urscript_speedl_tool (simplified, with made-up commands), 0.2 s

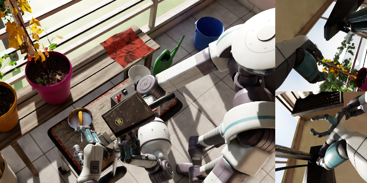R 20 997 473, -26 -65 72, -63 -45 -63, 0, tips 21 44 153, 24 71 155, 9 55 85. L -143 963 418, -54 44 72, -30 69 -66, 44, tips 22 -26 153, 30 -90 155, 6 -90 154. Camera 1633, 5 84 55, 100 -6 0

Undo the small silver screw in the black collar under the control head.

right: speedl(in_tool([-0.002, -0.002, 0.000, -0.45, 0.04, -0.54]), a=5)
right: rq_move(255)
right: set_thumb([0.005, 0.005, -0.001])
right: set_index([0.005, -0.001, 0.000])
right: set_middle([0.000, 0.000, 0.000])
left: speedl(in_tool([0.000, 0.000, 0.000, 0.00, 0.00, 0.00]), a=5)
left: rq_move(162)
left: set_thumb([0.000, 0.000, 0.000])
left: set_index([0.000, 0.000, 0.000])
left: set_middle([0.000, 0.000, 0.000])
